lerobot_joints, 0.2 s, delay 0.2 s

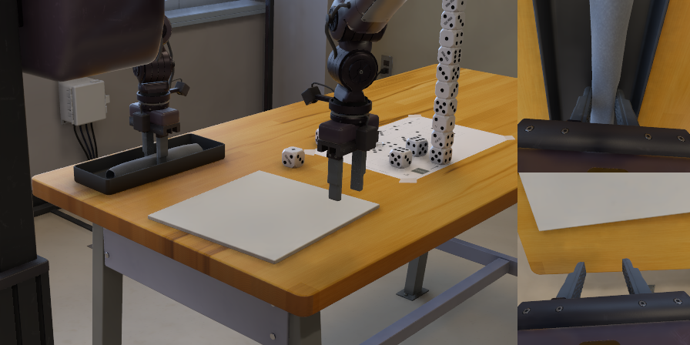R joints 90 41 -119 98 -61 -4 56, 458 -205 111, 0 0 -100, 100 -1 0, 52. L joints 67 44 -99 67 -60 -6 110, 511 321 22, 0 0 -100, -5 -100 0, 30. Torso joints 843. Base. Camera -675 -971 625, 72 61 -34, 65 -76 1
{"right_j1.pos": 90.2, "right_j2.pos": 41.2, "right_j3.pos": -119.0, "right_j4.pos": 97.9, "right_j5.pos": -61.1, "right_j6.pos": -3.8, "right_j7.pos": 56.0, "right_grip.pos": 48, "left_j1.pos": 67.0, "left_j2.pos": 44.1, "left_j3.pos": -99.3, "left_j4.pos": 67.3, "left_j5.pos": -60.2, "left_j6.pos": -5.5, "left_j7.pos": 110.2, "left_grip.pos": 27, "t1.pos": 842.6, "forward.pos": 0.0, "left.pos": 0.0, "turn_left.pos": 0.0}

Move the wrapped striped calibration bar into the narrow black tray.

{"right_j1.pos": 90.2, "right_j2.pos": 41.2, "right_j3.pos": -119.0, "right_j4.pos": 98.0, "right_j5.pos": -61.1, "right_j6.pos": -3.8, "right_j7.pos": 56.0, "right_grip.pos": 48, "left_j1.pos": 66.9, "left_j2.pos": 44.0, "left_j3.pos": -99.4, "left_j4.pos": 67.2, "left_j5.pos": -60.2, "left_j6.pos": -5.4, "left_j7.pos": 110.2, "left_grip.pos": 43, "t1.pos": 842.6, "forward.pos": 0.0, "left.pos": 0.0, "turn_left.pos": 0.0}
